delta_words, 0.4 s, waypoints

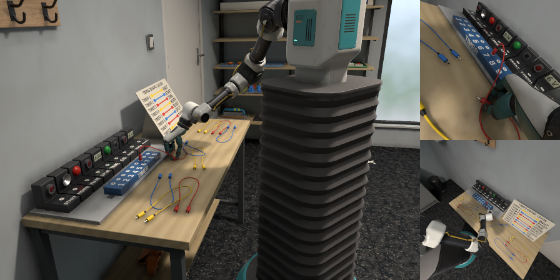R -176 572 1375, 4 99 -13, -96 0 -29, 1, tips 15 35 125, 16 57 126, 6 44 65, -9 40 58, -21 40 53. Base. Camera 1307, -1 34 94, 100 3 0

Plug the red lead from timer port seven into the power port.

R right 7 up 3 away 18 cw 10 close 1t501510497i502489496m500501498r499501499l500501499 B500500500
